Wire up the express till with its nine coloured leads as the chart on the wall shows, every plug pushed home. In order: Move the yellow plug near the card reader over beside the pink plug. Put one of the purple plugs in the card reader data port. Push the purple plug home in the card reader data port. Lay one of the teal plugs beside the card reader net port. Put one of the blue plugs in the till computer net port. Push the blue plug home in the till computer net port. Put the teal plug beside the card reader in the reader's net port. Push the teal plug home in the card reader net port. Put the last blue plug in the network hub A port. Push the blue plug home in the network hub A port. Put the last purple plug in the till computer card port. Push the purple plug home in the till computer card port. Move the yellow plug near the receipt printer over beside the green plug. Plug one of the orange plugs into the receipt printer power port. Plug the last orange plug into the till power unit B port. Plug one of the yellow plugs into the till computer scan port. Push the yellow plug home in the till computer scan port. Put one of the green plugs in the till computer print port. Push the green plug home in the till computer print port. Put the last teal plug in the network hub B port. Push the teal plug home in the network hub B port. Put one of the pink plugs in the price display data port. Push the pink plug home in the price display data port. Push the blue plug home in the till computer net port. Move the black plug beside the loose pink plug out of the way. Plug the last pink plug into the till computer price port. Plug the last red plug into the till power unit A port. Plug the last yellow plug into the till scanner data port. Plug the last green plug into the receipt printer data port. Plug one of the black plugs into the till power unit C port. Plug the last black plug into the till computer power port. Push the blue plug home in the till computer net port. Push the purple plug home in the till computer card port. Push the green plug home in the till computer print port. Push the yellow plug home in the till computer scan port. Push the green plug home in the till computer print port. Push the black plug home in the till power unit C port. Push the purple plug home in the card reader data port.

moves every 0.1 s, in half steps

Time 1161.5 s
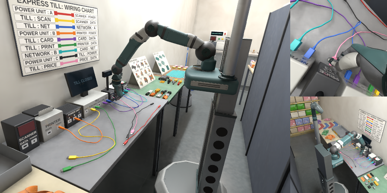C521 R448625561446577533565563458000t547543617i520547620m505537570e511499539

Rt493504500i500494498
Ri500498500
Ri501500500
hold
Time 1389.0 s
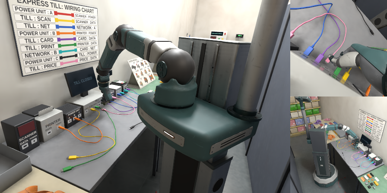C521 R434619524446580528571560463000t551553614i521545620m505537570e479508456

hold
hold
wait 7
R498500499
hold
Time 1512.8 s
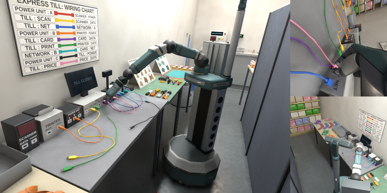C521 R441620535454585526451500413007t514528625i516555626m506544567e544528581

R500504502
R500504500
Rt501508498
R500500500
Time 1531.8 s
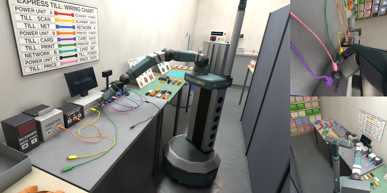C521 R432623527443578524459497409017t513520624i519558627m506545562e542542578

Rt501507500i500498499
Rt498498499i502501499
Rt498493499
Rt498491499
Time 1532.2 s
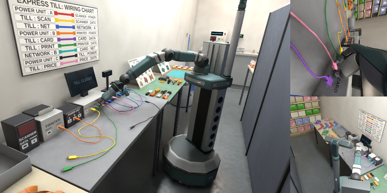C521 R432623527443578524459497409016t512521624i520558625m506545562e542542578

Rt499496500
R506494499t499501500
R512486497498500500500i501501500
R513480495
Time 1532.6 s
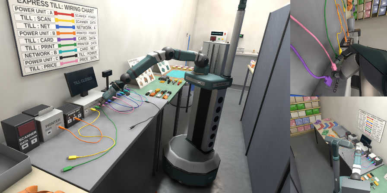C521 R433622527442578523459497409018t511519624i520559625m506545562e542539578

R515476494
R521472493500500498500
R524466490498500499500
R524464490498500499500
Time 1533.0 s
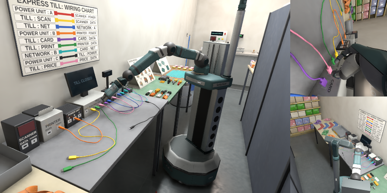C521 R438615525443579521459495409018t511520624i521559625m506545562e544531578

R520470491
R511482495
hold
R500500500500500500500
hold
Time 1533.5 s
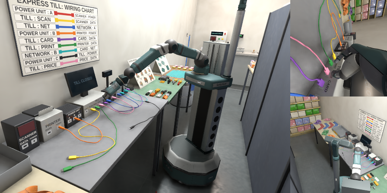C521 R440612524443579521460495409018t511520624i521559625m506545562e546527578

R504496499
R515484494500500498500
R530470488499498496500
R546458484497498497500
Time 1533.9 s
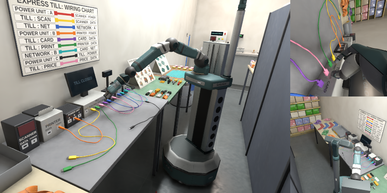C521 R443609522444580520460495408018t511520624i521559625m506545562e548523578

R557454488495500495500
R564458499494504491500
R568464508492508485500
R575470520491512482500
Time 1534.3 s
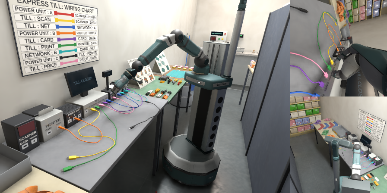C521 R456600521449584517458493410017t511520624i521559625m506545562e556508579

R582476531491514480500
R590478539490518478500
R597478542489520474500
R599478543489520474500
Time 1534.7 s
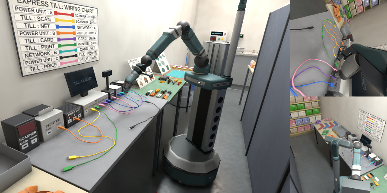C521 R476595529465592515446494416017t511520624i521559625m506545562e566494585

R599476543491520473500
R599478543491522473500
R599478543492522475500
R598478544492522475500
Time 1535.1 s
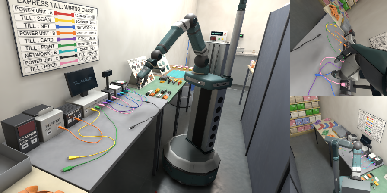C521 R499591538484598512433498426017t511520624i521559625m506545562e580482592

R597478542494524475500
R599478543494524475500
R599478543494524475500
R599478543494524477500
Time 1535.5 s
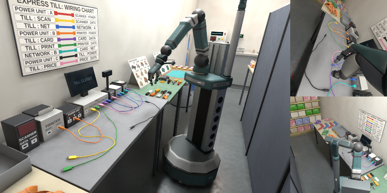C521 R521586547503600508422507438017t511520624i521559625m506545562e595474601

R599478541496524476500
R595480540496524476500
R588482538497524478500
R571484530498518482500
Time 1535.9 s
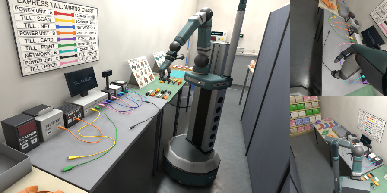C521 R542582555519598502414517453017t511520624i521559625m506545562e610470612

R550488518499512488500
R525496508
R507500502501502496500
hold
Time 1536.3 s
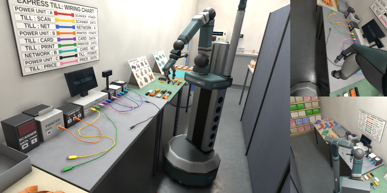C521 R549580558524597500412522457017t511520624i521559625m506545562e616470616

hold
R500500500500500500500
Rt500497501i499507502m500500501
Rt501487502i498521503m500499504
Rt503480502i497534502m500498507
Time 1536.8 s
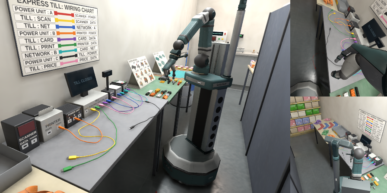C521 R548580558524597500412522458021t511518624i521563627m506545563e615470615

Rt504473499i496538497m500499508
Rt504479498i496527495m500500506
Rt502487497m500500506
hold
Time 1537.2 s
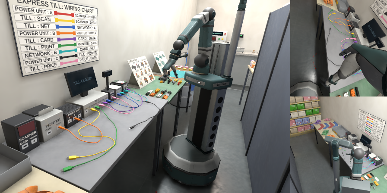C521 R548580558524597500412522458067t515491624i516603625m506544571e615470615

hold
hold
hold
B497500506
B492500519
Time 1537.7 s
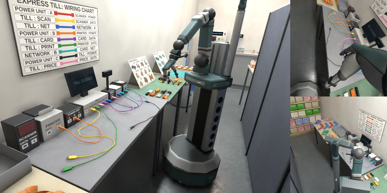C521 R548580557524597500412522458072t515488623i516606624m506543575e616470616

R502498501 B486500534
R504498501 B481499547
B476499558
B473498565
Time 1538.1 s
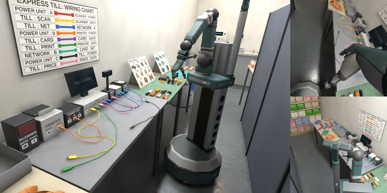C521 R565580551524597504419522446072t515488623i516606624m506543575e624470618

B470498571
R502500500 B469498573
B469498572
B471498570
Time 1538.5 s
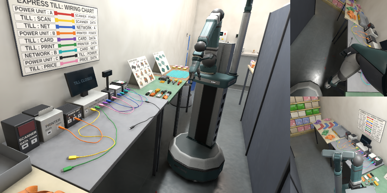C521 R593580547523597509432522430072t515488623i516606624m506543575e636470624

B473498564
B477499555
B482499543
R498500499 B487499531
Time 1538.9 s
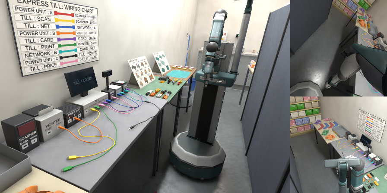C521 R614580547521597512444522420072t515488623i516606624m506543575e644470631

R498500499 B493499517
B498499508
R498500499 B500499512
B501499525
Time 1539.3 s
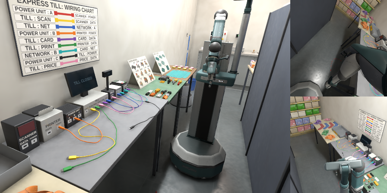C521 R619580548521597513448522418072t515488623i516606624m506543575e645470632

B500499539
R502500500 B500499551
B500499561
B500499568
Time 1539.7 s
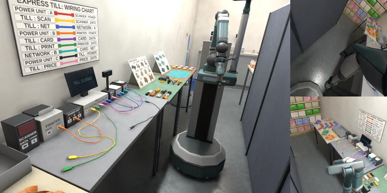C521 R632580544519597516459522412072t515488623i516606624m506543575e647470631

B500499573
R502500501 B500499575
B501499576
B501499575
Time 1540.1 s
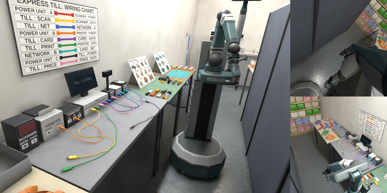C521 R658580542515597520482522404072t515488623i516606624m506543575e651470630

B500499570
B500499563
B501499553
R498500499 B501499543
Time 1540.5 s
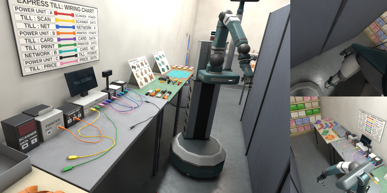C521 R678580545510597522500522402072t515488623i516606624m506543575e654470630

B500499532
B500499518
B502499506
R500500498 B510499500
